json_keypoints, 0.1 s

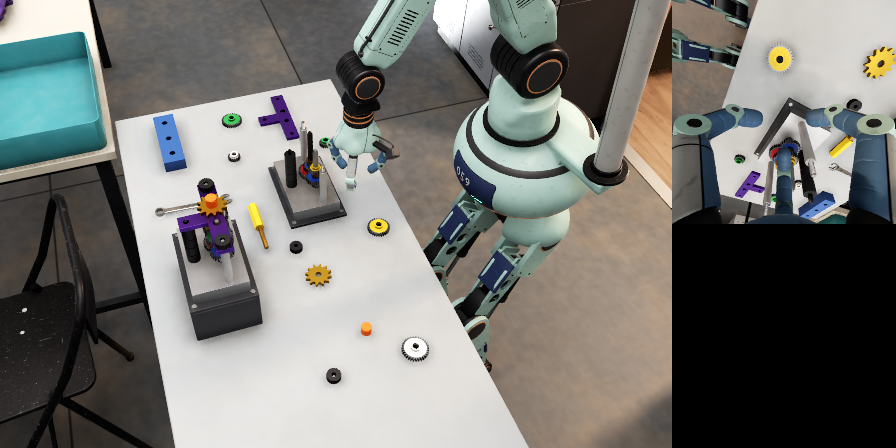R 346 -49 130, 0 -1 -100, 98 -19 0, 53, tips 0 -34 135, 30 17 136, -30 17 135. Base. Camera 899 843 1147, -33 -58 -75, -87 49 1
{"arm": {"points": [346.2, -47.5, 250.1, 310.6, -41.7, 130.1, 381.8, -55.6, 130.2], "thumb": [0.0, -34.0, 135.4], "index": [29.8, 17.4, 135.6], "middle": [-29.7, 17.4, 135.3]}, "base": [0.0, 0.0, 0.000]}

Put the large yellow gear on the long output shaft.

{"arm": {"points": [329.2, -13.7, 214.6, 293.1, -7.2, 94.6, 365.0, -21.2, 94.6], "thumb": [0.0, -34.5, 135.9], "index": [30.1, 17.6, 135.7], "middle": [-29.6, 17.1, 135.7]}, "base": [-0.1, 0.0, 0.000]}
